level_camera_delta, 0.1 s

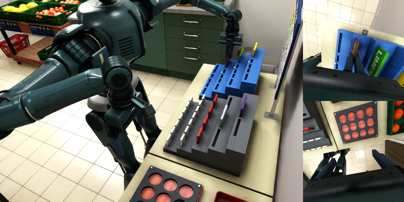R -104 473 437, 0 100 0, -45 0 -89, 110. L 365 631 1121, 0 100 -1, 89 0 -46, 7. Base. Camera 756, -6 63 78, 100 10 0

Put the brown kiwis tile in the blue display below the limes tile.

R500500500 L499505500500500500493
